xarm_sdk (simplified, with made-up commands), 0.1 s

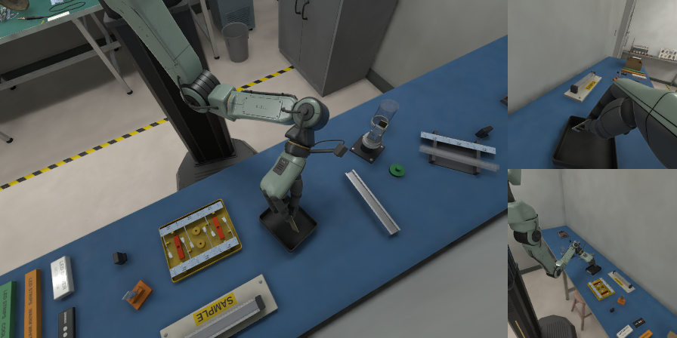R 566 263 89, 48 4 -87, 34 -93 15, 0, tips 19 50 149, 22 63 151, 8 54 75, -14 52 67. Camera 736 188 689, -48 2 -88, 22 97 -9
arm.set_servo_cartesian([566.4, 263.3, 89.2, 170.3, -27.6, 24.8])
arm.set_gripper_position(0)
arm.move_thumb(19.0, 50.0, 148.6)
arm.move_index(22.3, 63.3, 150.7)
arm.move_middle(8.4, 54.0, 75.5)
arm.move_ring(-13.9, 51.9, 66.9)

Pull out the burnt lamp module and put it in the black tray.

arm.set_servo_cartesian([566.8, 265.3, 68.2, 170.0, -27.4, 24.4])
arm.move_thumb(23.5, 63.4, 143.6)
arm.move_index(24.7, 47.4, 144.7)
arm.move_middle(8.5, 54.5, 75.5)
arm.move_ring(-13.9, 52.0, 66.8)
